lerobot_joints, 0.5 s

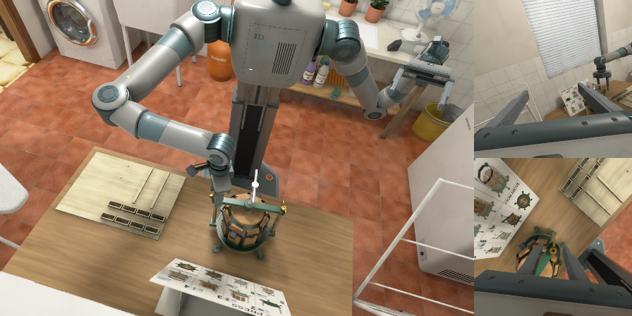R joints 77 35 -86 111 -102 90 147, 547 -137 268, 0 0 -100, -95 -32 0, 52. L joints -11 37 85 143 -64 82 -16, 322 433 605, 87 -49 -7, -49 -86 -16, 128. Torso joints 881. Base. Camera 1039 -125 1148, -60 4 -80, -7 99 11
{"right_j1.pos": 76.6, "right_j2.pos": 34.6, "right_j3.pos": -86.2, "right_j4.pos": 111.0, "right_j5.pos": -101.6, "right_j6.pos": 90.4, "right_j7.pos": 147.0, "right_grip.pos": 41, "left_j1.pos": -10.7, "left_j2.pos": 36.9, "left_j3.pos": 85.4, "left_j4.pos": 142.7, "left_j5.pos": -64.4, "left_j6.pos": 82.3, "left_j7.pos": -16.1, "left_grip.pos": 100, "t1.pos": 880.8, "forward.pos": 0.0, "left.pos": 0.0, "turn_left.pos": 0.0}

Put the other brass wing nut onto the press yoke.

{"right_j1.pos": 77.6, "right_j2.pos": 34.8, "right_j3.pos": -85.5, "right_j4.pos": 111.5, "right_j5.pos": -100.4, "right_j6.pos": 91.4, "right_j7.pos": 147.2, "right_grip.pos": 41, "left_j1.pos": -10.7, "left_j2.pos": 36.9, "left_j3.pos": 85.3, "left_j4.pos": 142.7, "left_j5.pos": -64.4, "left_j6.pos": 82.3, "left_j7.pos": -16.1, "left_grip.pos": 100, "t1.pos": 880.8, "forward.pos": -0.1, "left.pos": 0.0, "turn_left.pos": 0.0}
